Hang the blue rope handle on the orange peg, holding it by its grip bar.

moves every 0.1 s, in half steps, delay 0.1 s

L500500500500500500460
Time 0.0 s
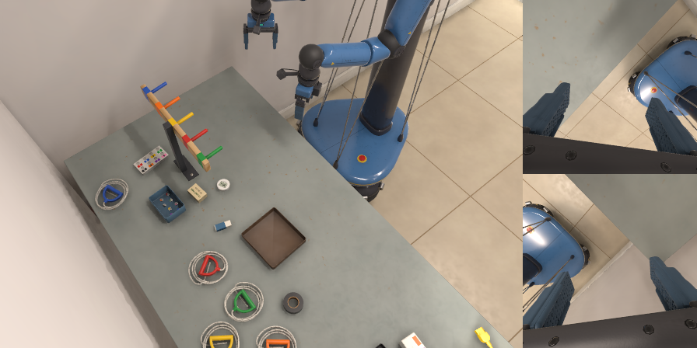C559 R490800569495600494400495498094e550768622 L527803497494600499538503592094e599766532

R511508505 L508492485501498504460
R526522511500498500500 L519480461499494510460
R543536518500496500500 L528472440500490516460
R558546524500494502500 L536466426501488520460
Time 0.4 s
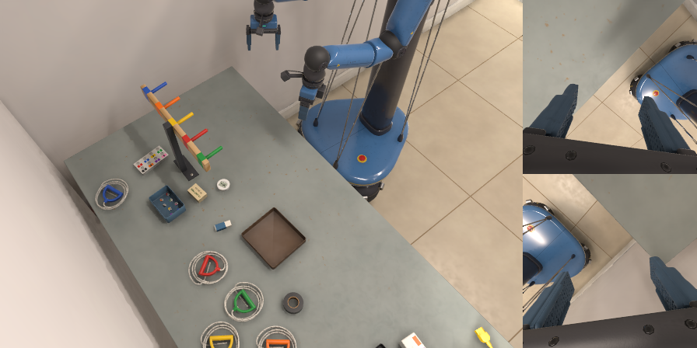C559 R495805572495600494400495497094e555769627 L530800489487599499534505594062e602767531

R569550531500492502500 L538462422501488522473
R576552538498492500500 L538460420499488522500
R574550542498492500500 L537460418499486522500
R570542543500492500500 L538462420499486522500
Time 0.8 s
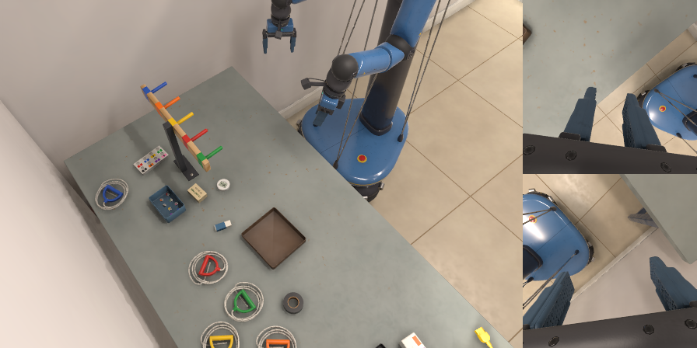C559 R511816580494600494401494490094e570769641 L539791472470595497523510597035e607767527

R560532540500494500500 L538462420499488520500
R549524534500496500500 L535462419501488520500
R531516520 L535460417501486522500
R511506507 L537462416499486522500
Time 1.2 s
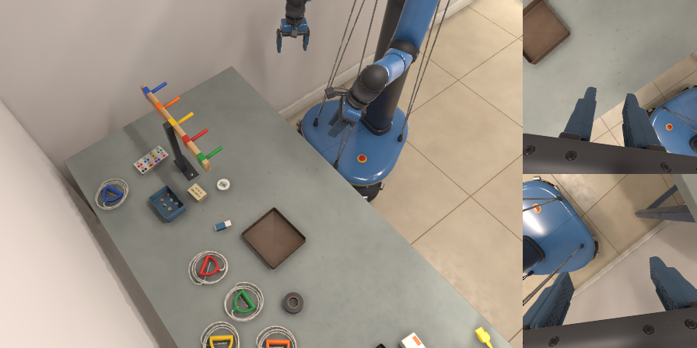C559 R522822588494600493401493487094e579767651 L549781451453588493509513599035e609766520

L537462418499488520500
L537460418501488520500
L539458418501486522500
L539460418499486522500
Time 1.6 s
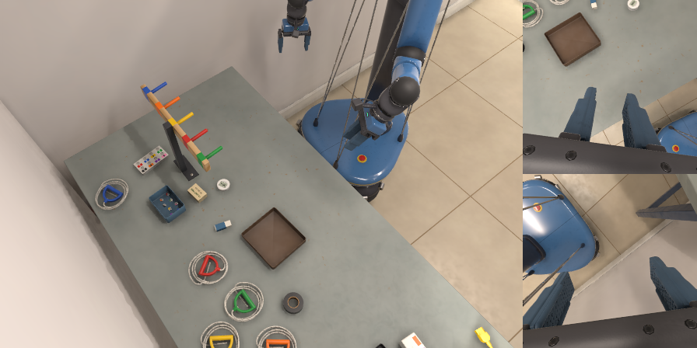C559 R522822588494600493401493487094e579767651 L557773435441580488499514599035e611763510

L539460418499486522500
L539458418499486522500
L539458418499486520500
L539460418501488520500
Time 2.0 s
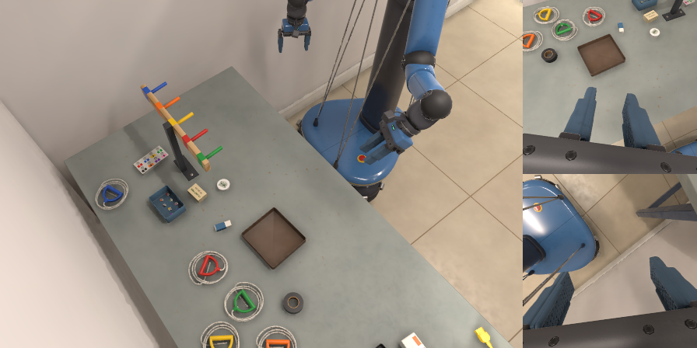C559 R522822588494600493401493487094e579767651 L566764417430569481486513598035e616758499

L539460418501488522500
L539458418499486522500
L539456418499486522500
L541458418499486522500
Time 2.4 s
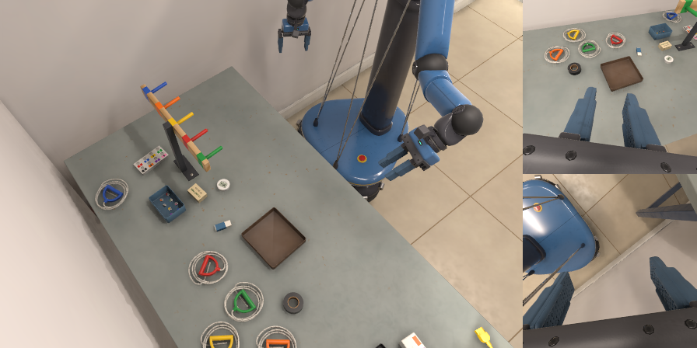C559 R522822588494600493401494487094e579767651 L577754396421554473474509596035e621751488

L541458418499486522500
L541458418501486520500
L540458420501486520500
L538460422499488520500
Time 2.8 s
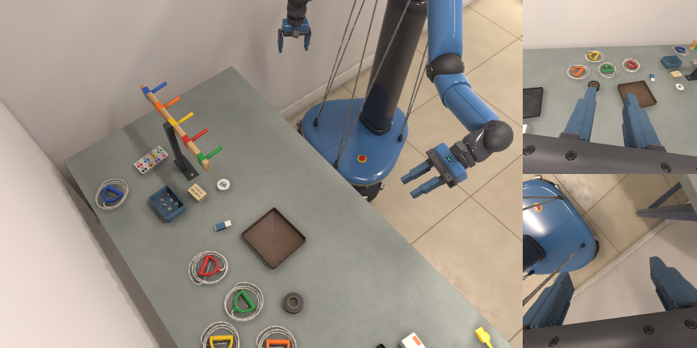C559 R522822588494600493401493487094e579767651 L585745380416543466464504593035e627741477

L535466433498490518500
L529472446500490514500
L518482465499492508500
L506492487
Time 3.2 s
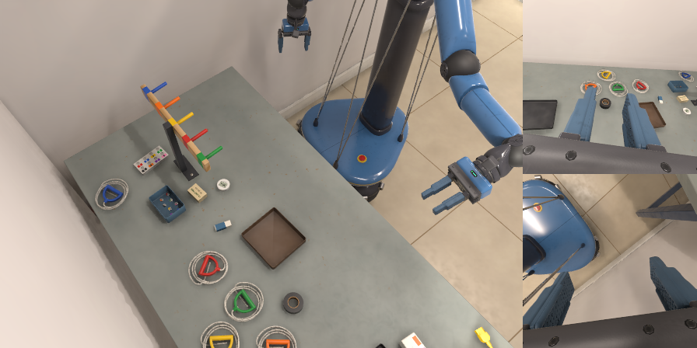C559 R522822587494600494401493487094e579767651 L591739368414533460458500591035e631732470

hold
L498500502500500500500
hold
L500500500
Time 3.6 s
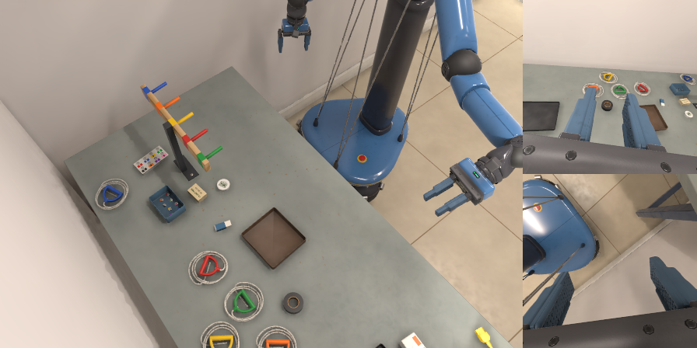C559 R522822588494600493401494487094e579767651 L591739368414533460458500591035e631732470

R502502500
R500506500e502508500 L500506500e500508500
R500514502e502516500 L500514500e500516500
R500522500e502524500 L500522500e500524500
R500528500e500528500 L500528500e500530500
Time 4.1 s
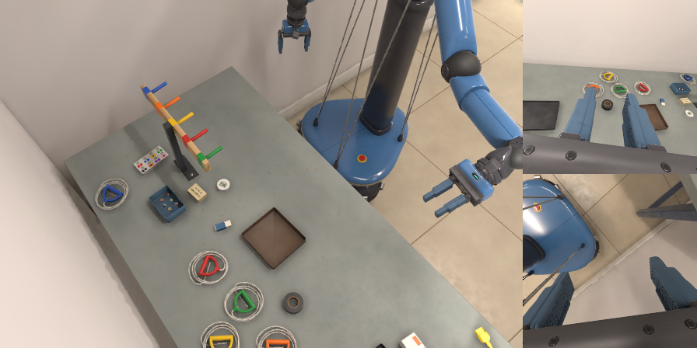C559 R522825588494600493401493487094e579770651 L591742368414533460458500591035e631735470

R500534500e500536500 L500534500e500536500
R500540500e502540500 L500540500e500540500
R500546500e502540500 L500546500e500542502
R500550500e502540500 L500550500e500542502
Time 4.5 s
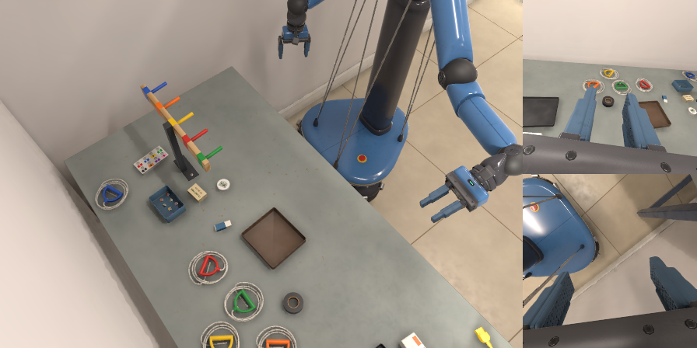C559 R522835588494600493401493487094e579779651 L591752367414533460458500591035e631744470

R500548500e502540500 L500546502e500542502
R500540502e502540500 L500540502e500540500
R500536500e502540500 L500536500e500540500
R500538500e500540500 L500538500e500540500
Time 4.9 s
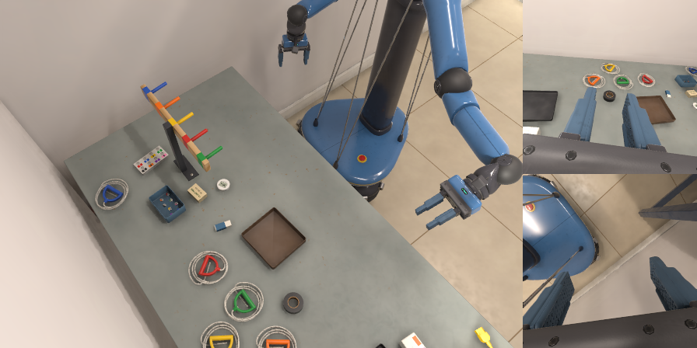C559 R522843588494600493401493487094e579788651 L591761368414533460458500591035e631753470

R500540500e500540500 L500540500e500540500
R500538500e502540500 L500538500e500540500
R500540500e502540500 L500538500e500540500
R500540500e502540500 L500538500e500540500
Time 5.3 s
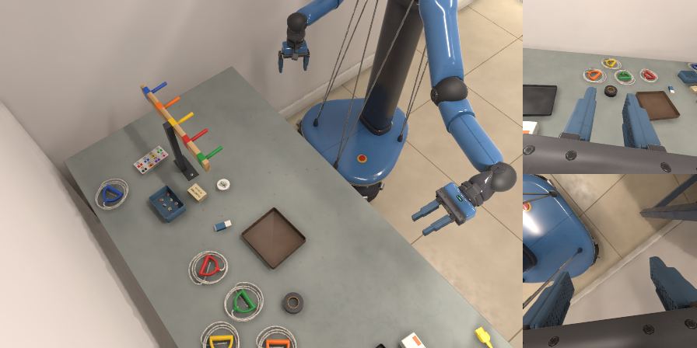C559 R522853588494600493401493487094e579797651 L591771368414533460458500591035e631762470

R500540502e502540500 L500540500e500540500
R500538500e502540500 L500538500e500540500
R500538500e500540500 L500536502e500540500
R500540500e500540500 L500540502e500540500
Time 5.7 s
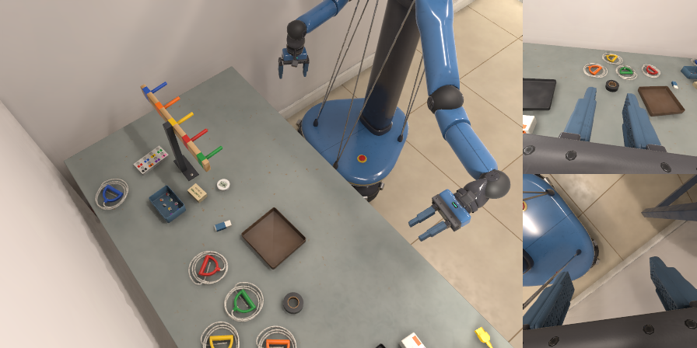C559 R522861588494600493401493487094e579806651 L591779368414533460458500591035e631771470

R500540500e502540500 L500542500e500540500
R500538500e502540500 L500538500e500540500
R500540500e502540500 L500538500e500540500
R500540500e502540500 L500540500e500540500
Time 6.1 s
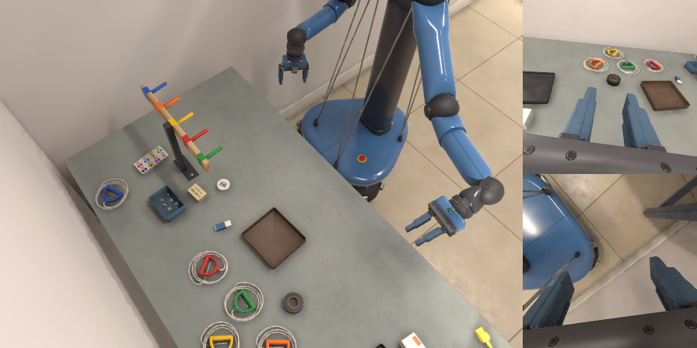C559 R522870588494600493401493487094e579815651 L591788368414533460458500591035e631780470

R500538500e502540500 L500538500e500540500
R500538500e502540500 L500538500e500540500
R500540500e502540500 L500540500e500540500
R500538502e502540500 L500538500e500540500
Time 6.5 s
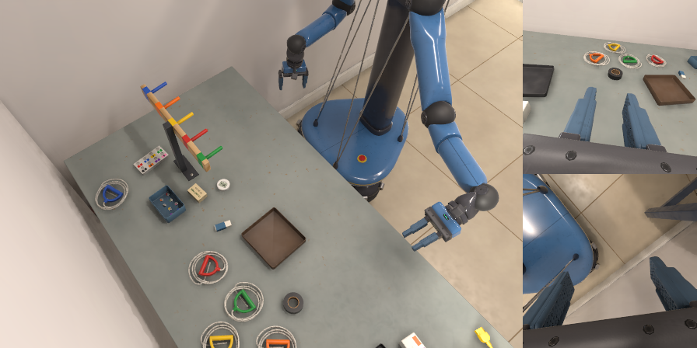C559 R522879588494600493401493487094e579824651 L591797368414533460458500591035e631789470

R500540500e502540500 L500540500e500540500
R502542500e500540500 L502540502e500540500
R500540500e500540500 L500538502e500540500
R500538500e502540500 L500538500e500540500
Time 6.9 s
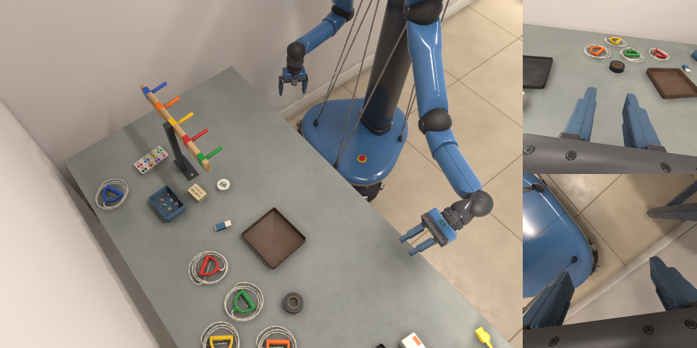C559 R522889588494600494401494487094e579833651 L592806368414533460458500591035e631798470

R500538500e502540500 L500540500e500540500
R500538500e502540500 L500538500e500540500
R500540500e502540500 L500538500e500540500
R500540500e502540500 L500538500e500540500
